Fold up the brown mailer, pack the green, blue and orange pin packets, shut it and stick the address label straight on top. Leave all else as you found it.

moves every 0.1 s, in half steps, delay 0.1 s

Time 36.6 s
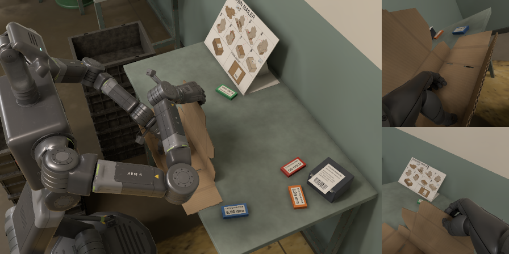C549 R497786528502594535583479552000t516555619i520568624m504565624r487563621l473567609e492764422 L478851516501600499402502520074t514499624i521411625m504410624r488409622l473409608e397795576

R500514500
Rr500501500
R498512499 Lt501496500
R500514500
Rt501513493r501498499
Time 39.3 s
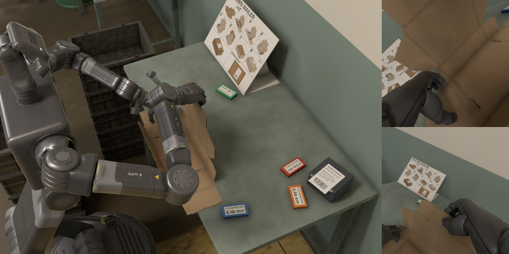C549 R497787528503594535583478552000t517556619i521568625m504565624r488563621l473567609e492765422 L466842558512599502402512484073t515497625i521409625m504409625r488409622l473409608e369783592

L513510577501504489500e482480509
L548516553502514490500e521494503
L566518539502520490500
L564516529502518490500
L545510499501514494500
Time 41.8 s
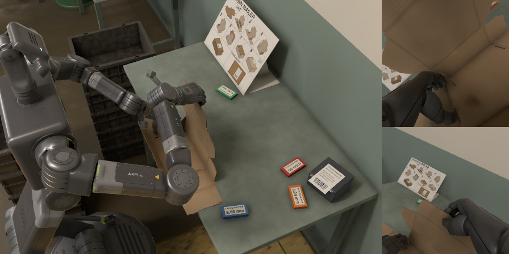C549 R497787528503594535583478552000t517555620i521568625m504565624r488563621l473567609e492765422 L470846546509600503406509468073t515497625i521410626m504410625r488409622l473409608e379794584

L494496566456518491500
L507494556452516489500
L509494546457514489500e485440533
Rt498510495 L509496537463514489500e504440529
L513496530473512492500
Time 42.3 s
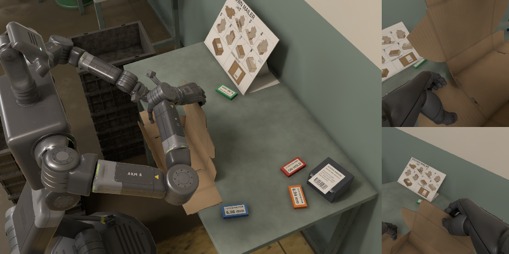C549 R497787528503594535583478552000t517555620i521568625m504565624r488563621l473567609e492765422 L466845559514595471403507478073t515497625i521410626m504410625r488409622l473409608e366778595

L517498521484508492500
L516500512487508494500e523482506
L517500510489508495500
L518500513489508495500
R498514499 L519500511487508494500e506528487
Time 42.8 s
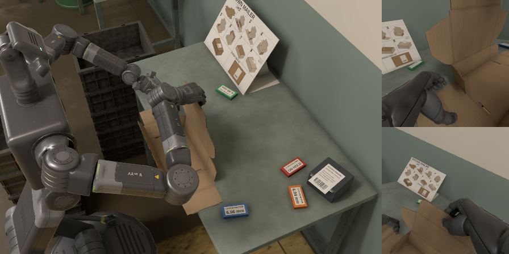C549 R497787528503594535583478552000t517555620i521568625m504565624r488563621l473567609e492765422 L470845564516587454402510485073t515497625i521410626m504410625r488409622l473409608e371771598

L517500510487510494500
L527500513484514492500
L543502518476520489500
L555504519469526486500
L553508485469536481500
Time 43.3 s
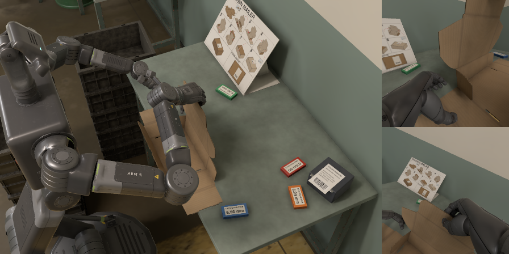C549 R497787528503594535583478552000t517555620i521568625m504565624r488563621l473567609e492764422 L477845568515579440401515494073t515497625i521410626m504410625r488409622l473409608e375782592

L545514441473544481500
L526516424484534486500
L511514434494516493500
L497510463
hold
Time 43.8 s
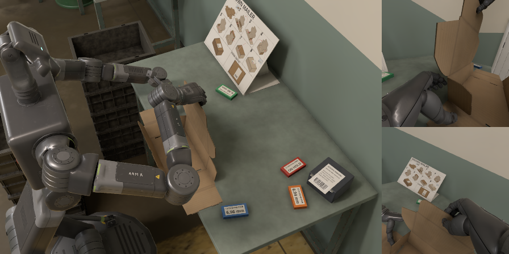C549 R498787528503594535583478552000t517555620i521568625m504565624r488563621l473567609e492764422 L486848556506564423406528517073t515497625i521410626m504410625r488409622l473409608e395794578

L498500499500500500500
hold
hold
L498502499
L498506499t498500499
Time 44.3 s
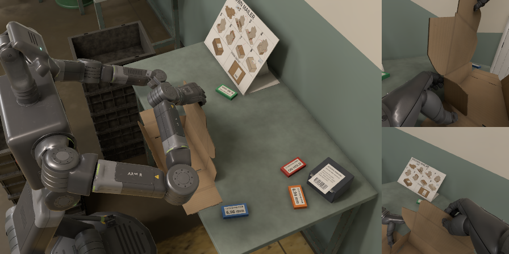C549 R497787528503594535583478552000t517555620i521568625m504565624r488563621l473567609e492764422 L486848554505564423406528517072t516497625i521410626m504410625r488409622l473409608e395794577

L499512497
L499514497t496501499
L500516496
L498516495t493502500
L498518495t491502500
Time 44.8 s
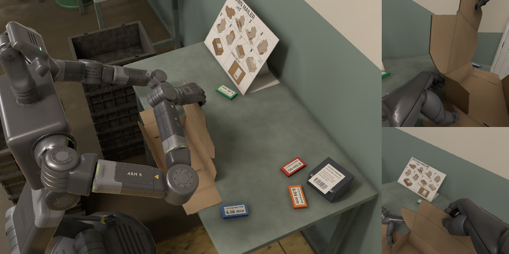C549 R497787528503594535583478552000t516555620i521568625m504565624r488563621l473567609e492764422 L486849555505564423406528517072t520496624i521410626m504410625r488409622l473409608e396794576

L496518494t489502500
L497518492t487502500
Lt486502500
Lt484503500
Lt483503499
Lt481503499
Lt480503498
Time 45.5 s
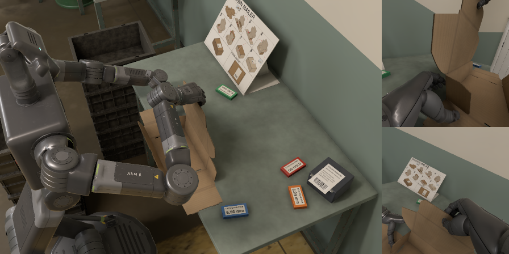C549 R497787528503594535583478552000t516555620i521568625m504565624r488563621l473567609e492764422 L486849555504564423405527517071t521496625i521410626m504410625r488409622l473409608e397794576

L493518490504502491500t479503498
L492518488506506483500t479503497
L492518488507508479500t478503497
L492520488507508479500t477503496
L492520488507508479500t476503496
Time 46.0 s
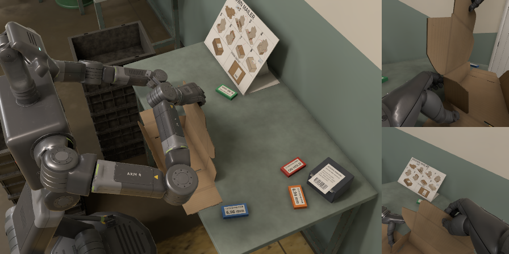C549 R497787527503594535583478552000t516554620i521568625m504565624r488563621l473567609e492764422 L486849555506566425408534522072t521496625i521410626m504410625r488409622l473409608e397795576

L492520488508508477500t474503496
R502514501 L492520488506508477500t473504496
Rt498510495i499485495 L492520488506508477500t472504496i500500499
Rr499500500 L494522489507506481500t471504496
L497524492t471505496i502501499
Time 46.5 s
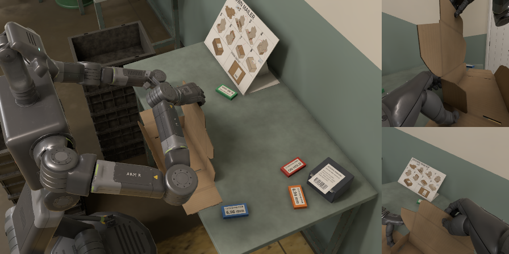C549 R497787527503594535583478552000t516554620i521567624m504565624r488563621l473567609e492764422 L484847554511568428416545530072t521496624i520408625m504410625r488409622l473409608e396796575

L499524493t471505496i502502500
Rr501498500 Lt470505496
Li502503501
hold
Rr500501500 Li503503501
R508518502497500501500 Lt471505495
R515518505500500496500 L498524495
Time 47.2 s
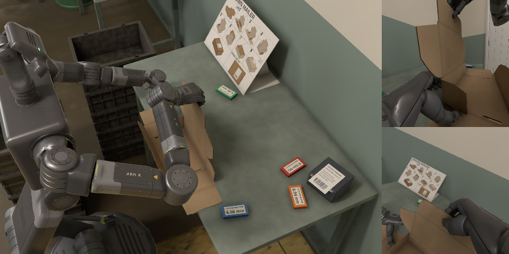C549 R497787527503594535583478552000t516554620i521567624m504564624r488562621l473567609e492764422 L484847554511569428416545530072t520496625i520409625m504410625r488409622l473409608e395796576

R522520506505500485500i500486496r500498500
R520524505513502468500 L499522493
R513528501517502453500 Lt471505495i502503501
R501532498521500446500t498509495r500501500 Lt471505495
R494538495522500442500e473566477 L498522495502502492500
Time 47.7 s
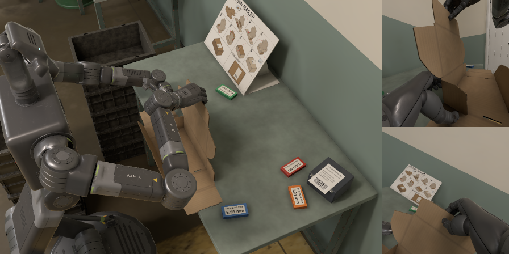C549 R500788529524587543576456548000t517555620i521568625m504564624r488562621l473567609e490770420 L484847553511569428416545530072t520496624i521409625m504410625r488409622l473409608e395796576

R488546492524500443500e466570478 Lt470504494i502503500
R486554491524500443500t501515492i499486497m500496499e461572480
R488558492522500444500t501514492r500499500e458570485
R490560493520500448500e461560493 L498522495t471503495
R495560497520500452500t500509494m500492497r500495499e466548502 Lt473503495
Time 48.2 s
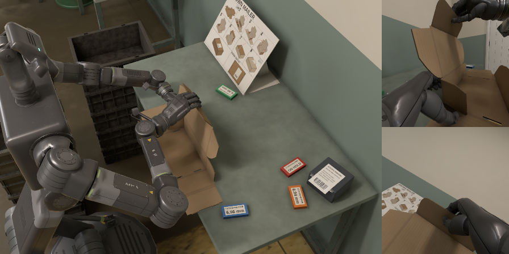C549 R498793528561554559542416534000t518559618i520571625m504567625r488565622l473567609e482786415 L484847553512568428416546529073t519497624i520409625m504410625r488409622l473409608e394796576

R500558500518500456500 Lt471502494
R504552500516500461500 Lt472502495i503504500
R506542501512500468500 Lt474502496
R507530503507500479500t500512493r501496498 Lt477503496
R504514500501500498500 Lt476503496
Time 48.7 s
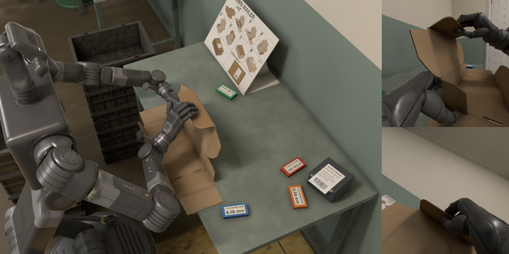C549 R498802527575515564504402518000t518556619i520570625m504568625r487566622l473567609e475795419 L485847553512568428416545529072t520496624i521409625m504410625r488409622l473409608e394796576

R499488497488500525500 Lt477503496
R497466497480500548500e516478470 Lt478503497
R501454498475500559500e527466475 Lt479503497
R503458499477500555500e527464488 Lt479502498i503505501
R503476499485498533500 Lt480502498
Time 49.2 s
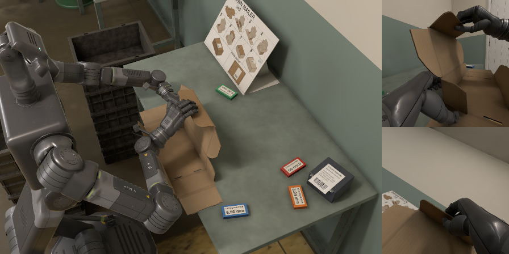C549 R497797527566544561532410530000t517556619i520569625m504567625r488565621l473567609e479790414 L485847554512568428416546529072t521496624i521409625m504410625r488409622l473409608e394796576

Lt481502498
Lt483503498
L495520491t484503498
Rt500512494i500489497m500494498 Lt483502498
R499502497t500505497i500495499m500498499r500499500 Lt482501499i501506501
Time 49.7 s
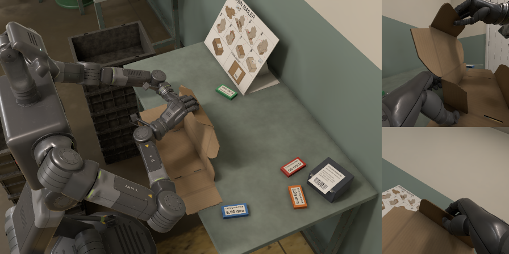C549 R497795527561552559540415534000t517556619i520569625m504567625r488564621l473567609e480788414 L485847554512568428416546530072t522496623i522408625m504410625r488409622l473409608e395796576

R494498493t500499500i500501500m500501500r500501500 L495520491t482500499
R492496490i500501500r500501500l500501500 Li501507500
R492496485499502502500t500498500i500501500m500501500r500502500l500503500 Lt481500499
R495494449497502507500t500497500i500502500m500502500r500503500l500504500 Lt481500499
R499492407495500515500t499494501i500504500m500505500r500505500l500505500e500472410 Lt480499499i500508500
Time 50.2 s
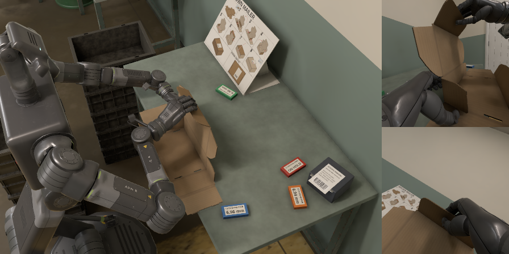C549 R495794525561553559540415534000t518555619i520571625m504568625r488566621l473568609e480789413 L484848554512568428417547530071t522495623i522408625m504410625r488409622l473409608e395796575

R511496377491500524500t498476504i500509500m500510500r500510500l500509500e500448377
R524502372487500533500t498468505i500514500m500515501r500514500l500511501e496430370 Lt480499499
R535512377481500540500t498465504i501517500m500517501r500516500l500518500e487416371 Li500507501
R538520385478500543500t499470502i501517500m500518500r500518500l500518498e479408380 Lt480500499i500506501
R535546401470500541500t499476500i501513500m500517499r500517500l500515496
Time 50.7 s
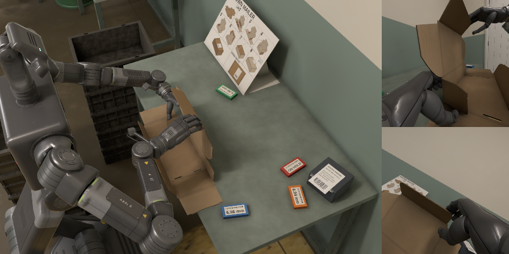C549 R498796494545573551561433543053t515520624i521589626m504586626r488583621l472587610e478770379 L484848554512569428417546531069t521493623i522410625m504410625r488409622l473409608e395796575

R525576423463502538500m500510500r500510500l500507497 Lt480501499
R520600439458502533500i500503500m500503500r500503500l500502499
R517606448460502530500i500499500m500498500r500498500l500499500 Lt480502499
R519610458468504522500i500498500m500496500e506504507 Li500505501
R517614468476506513500i500496500m500495500e506520516 Lt479503499
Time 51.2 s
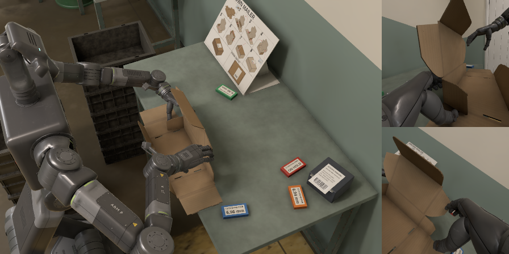C549 R502816476522594526576467556083t515501624i521599626m504598625r488595622l473594607e475764372 L484847554512568428417547530068t520493624i521410626m504410625r488409622l473409608e395796575

R517618473482506509500i500496500e503532521
R515616476483506508500l499503499e501536522 Lt478504498i500504500
R512580484489504506500 Lt478504498
R507534494 L499522493t477505497
Lt477506497
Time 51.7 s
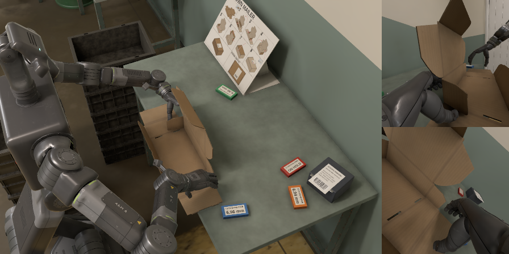C549 R505843469514599510581483557078t515501624i521594626m504593625r488594622l473594608e476770376 L484847554512569428417547530068t520493625i521411626m504410625r488409622l473409608e395796575

Lt476506497i501503500
L496522494t475506497
R502500501 Lt475507496
L496522494t475507496i501502500
Lt474507495
R501500503 Lt474508495i502501499
Lt473508495i502501500
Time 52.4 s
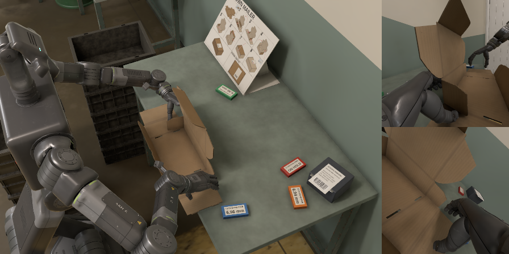C549 R506843468514599510581483557078t515501624i521594626m504593625r488594622l472595607e476770376 L485847553512569428417546530069t519494625i520411625m504410625r488409622l473409608e395796576

hold
R503502503 L497522497i502501500
Lt474507495i502501500
hold
R503500503 Li502500501
hold
L497520497t474506495
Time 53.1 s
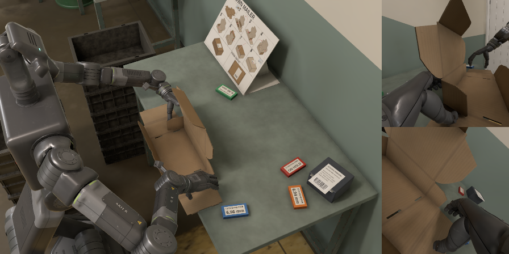C549 R506844469514599510581483557078t515501624i521594626m504593625r488594622l472595607e476771377 L484847553512568428416546530071t518495624i521409625m504410625r488409622l473409608e394796576

R514502504500498500500t500502500i500497500m500498500r500497500l500498501
R539508511502492496500t501505501i500499500m500499500 Lt475506495
R563512516505484494500t500502500i500501500r500499500l500499500
R575514519506482492500t500502500i500501500r500499500l500499500 Lt476506495
R562512524505482494500t500505500i500498500m500498500 Lt478506495
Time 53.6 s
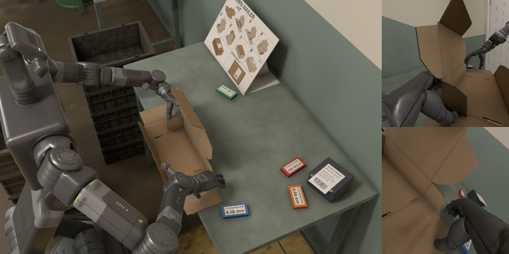C549 R514845471516598513576480562074t515504625i521593626m504592625r488592622l473592608e477771378 L484847553512568428416546530071t517495624i521409626m504410625r488409622l473409608e394796576

R526510534504486495500t500499500m500499500 Lt480506496
R497506540501488498500e512506526 Lt481506496i501502500
R482506544500490500500e513506528
R471502533499496502500 Lt481506496
R446498506494506508500 Lt483507497i500502500
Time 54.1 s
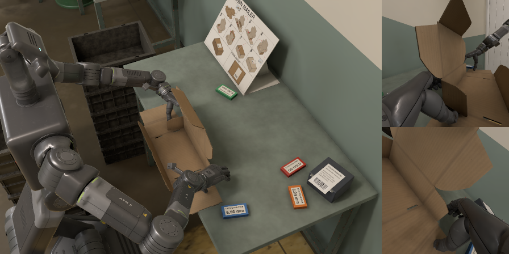C549 R517848480516597517568477570073t515503624i521591626m504591625r488591622l473589609e480772384 L485847553512568428417547530071t519495624i522409625m504410625r488409622l473409608e394796576

R426494488488516512500 Lt483508497
R417492493488522512500 Lt484508497
R419494513490524511500e503520526 Lt486509497i500502500
R423496542494524508500e511532553 Lt487510497
R436498563496522505500 L496520500t489510497
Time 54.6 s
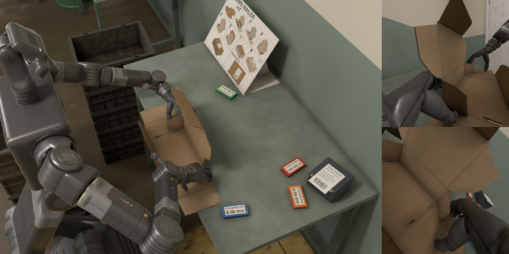C549 R497846481509599507581489558073t515503624i521591626m504591625r488591622l473589609e480776389 L485847553512568428417547530071t519495623i522409625m504410625r488409622l473409608e394796575

R453500577497522503500i500500499 Lt490511497
R473500582497520501500 Lt491511497
R493500583500516500500i501500499 L495520497i499502500
R504498572500512500500e505516579 Lt490511498
R508498545i501501500 Lt489512498
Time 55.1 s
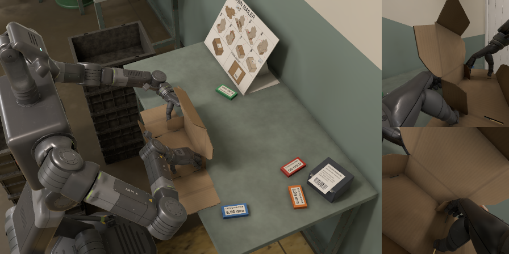C549 R491846499509600504589490545073t515503624i521590625m503591625r488591622l473589609e481785407 L485848553513568428417547530071t522496622i521409625m504410625r488409622l473409608e395797575

R507498510m501500500 L493520497
R502500461499498502500i500500501 Lt488511498
R501498426498496504500 Lt488512498i501502501
R509498405499496502500
R512498402500496500500e492466404 L494520495t488511498i501503501
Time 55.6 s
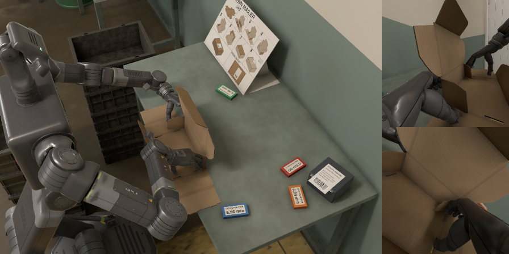C549 R492846493507600503589492545073t515503624i521591626m504591625r488591622l473589609e482784406 L485848553512568428417547530071t523495622i520409625m504410625r488409622l473409608e395797575

R514496407501498498500 Lt488512498
R515494415503500495500
R515492416503502495500 Lt488511498
R497498421504506491500 L492522494
R454506437507516485500e466508455 Lt488512498i501503500
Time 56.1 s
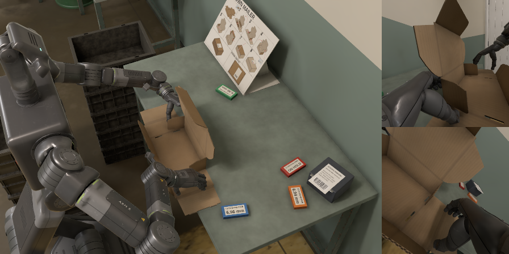C549 R496845470511599505589488545073t515503624i521591626m504591625r488591622l473589609e477777383 L485848553512568428417547530071t523495622i521409626m504410625r488409622l473409608e395797575

R413516451507524479500 Lt487511498
R396518463508528477500 Lt491512498
R392520467506530477500 Lt488511498
R393522470507532475500e446588530 Lt488512499
R404522493506532477500e439598551 L494522495t488512499i501503500
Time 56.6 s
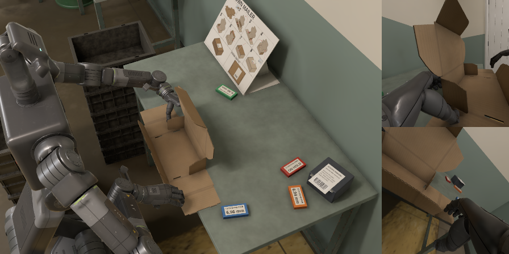C549 R474849458530595507592469524073t515503624i521591626m504591625r488591622l473589609e466787377 L485848553513568428417547531070t523495622i521409625m504410625r488409622l473409608e395797575

R431518549503536484500e422618587
R458514580499534493500e418610601
R481506560498522499500e446564568 Lt488512498
R494502522
hold
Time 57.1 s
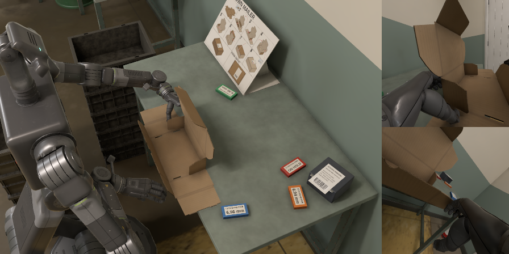C549 R461852467541591500591459501073t515503624i521591626m504591625r488591622l473589609e450810394 L485848554512568428417547531070t524494622i521409625m504410625r488409622l473409608e396797575

Lt491513498
Lt487512498
Lt488513498
Lt487513498i500503500
R503500499
hold
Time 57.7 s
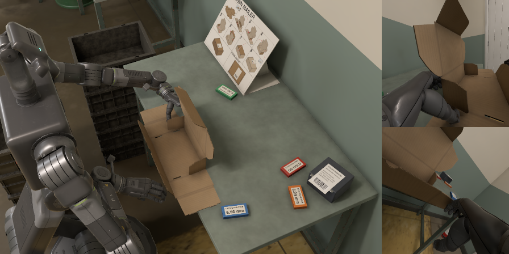C549 R461852467540591500591460501073t515503624i521591626m504591625r488591622l473589609e449811395 L485848554512568428417547531070t524494622i521409625m504410625r488409622l473409608e396797575

Lt487513498
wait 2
R544492520499504506500t500504500i500496500m500496500r500496500l499497500e494504504
R583486539500508513500t500510500i500491500m500490500r500490500l499492500e491510514
R593484552501508518500t500512500i500489500m500488500r500488500l499491500e505506527
R576486555501502522500t500511500i500489500m500488500r500488500 L494524495
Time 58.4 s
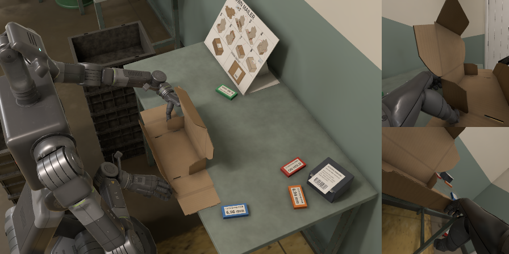C549 R469851471536593499593463498065t515506624i521586626m504587625r488587622l473585611e449812395 L485848553513568428417547531070t523495622i521409625m504410625r488409622l473409608e396797575

R554484565502500529500t500510500i500488500m500488500r500488500l500493499
R532486568501500536500t500510500i500494500m500495500r500495500l500497500
R510486564502500534500t500504500i500494500m500495500r500495500l500496500 Li500502501
R496488556501500527500t500503500m500497500r500497500l500497500
R490492546501498521500t502504499i500496499m500498499r500493500l500492500
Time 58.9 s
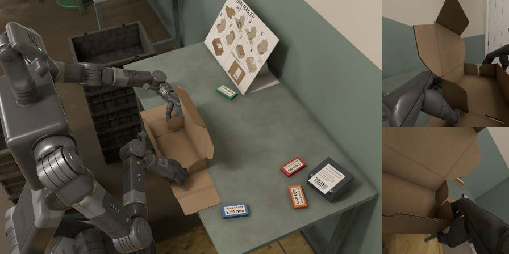C549 R480848486511599499599489496037t513520625i521572626m504573626r488573622l472575610e453812408 L485848554512568428417547531070t524495622i521409625m504410625r488409622l473409608e396796575

R488496536500500515500t503515497i500493498m500497499e505502537
R487496529500500509500t504522494i500490497m500496498
R484496526t504518496i500493498m500497499
R481498522t505512497i500494499m500496499r500497500l500497500 Li501503500
R481500518t504503500m500498500r500496500l500497500
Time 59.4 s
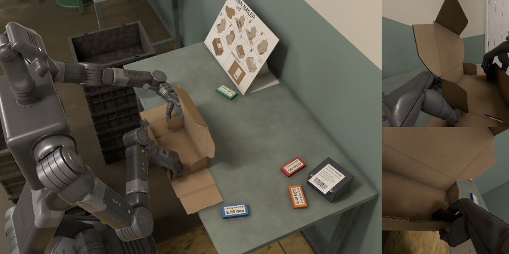C549 R476847495499600499600501497019t512531622i521563624m504567624r488566622l472568610e454813418 L485848554513568428417547530070t524494622i520409626m504410625r488409622l473409608e396797575

R481500513t503498501i500499501m500498501r500498500l500496500
R487500505t502497501i500501501m500500501r500498499l501498499
R503500475t502497501i500503501m500501501r500498499l501498499
R521500441i500501501m500500501l501499500
R534502412500502496500r500499500e513484409
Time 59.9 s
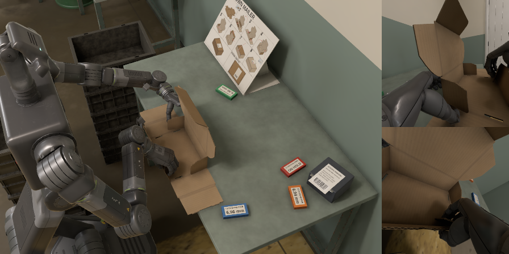C549 R473847494500600500600500497022t515528623i521563625m504566625r487564621l472564609e452814415 L485848554512568428417547530070t524494622i521409626m504410625r488409622l473409608e396797575

R537502407501500494500t500499500 Li501503500
R525502437500500496500t500499501i500505500m500503500r500506500l500505500
R512500475499500497500t500497501i500507500m500504500r500506500l500508500
Rt500497501
hold
